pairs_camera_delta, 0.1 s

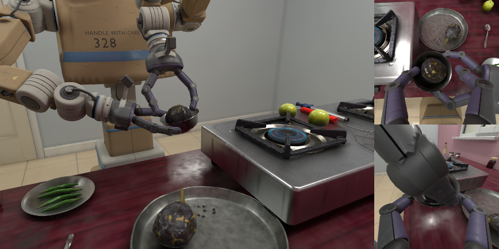R -32 -2 617, 96 20 16, 9 34 -94, 74, tips 0 -48 146, 0 42 147. L -29 -41 607, 23 95 -21, -91 14 -39, 74, tips 0 47 146, 0 -44 147. Camera 344, -1 -94 -34

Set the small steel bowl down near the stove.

R: position x=-2 y=+2 z=+0 rotation rx=+0.0 ry=+0.0 rz=+0.3 grip=-18 thumb thumb_x=+0 thumb_y=+21 thumb_z=-2 index index_x=+0 index_y=-26 index_z=-5 | L: position x=+17 y=-23 z=-9 rotation rx=+0.1 ry=+0.0 rz=-0.3 grip=+4 thumb thumb_x=+0 thumb_y=-7 thumb_z=+0 index index_x=+0 index_y=-10 index_z=-1
